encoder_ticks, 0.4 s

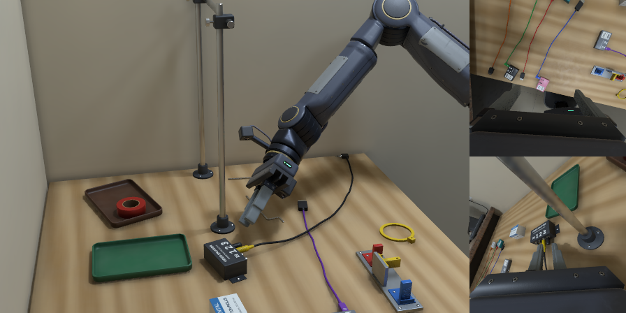R joints 48 43 36 96 45 18 -66, 613 -269 51, 69 50 -52, 11 -78 -62, 16. L joints -9 14 2 85 -20 86 13, 444 232 245, 0 0 -100, 0 -100 0, 110. Torso joints 407. Base. Camera 990 642 614, -33 -85 -41, -93 36 -1
2595,2536,2454,3141,2560,2248,1295,16,1946,2203,2070,3011,1818,3026,2196,110,407,0,0,2048

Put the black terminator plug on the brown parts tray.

2585,2545,2450,3131,2558,2244,1298,16,1946,2203,2070,3011,1818,3026,2196,110,407,0,0,2048
